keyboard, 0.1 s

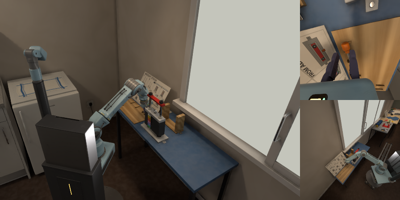R -7 1049 1597, 14 99 -3, -83 10 -54, 28. Base. Camera 1108, 2 50 86, 100 -3 0

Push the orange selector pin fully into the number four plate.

> d1 f8 s2
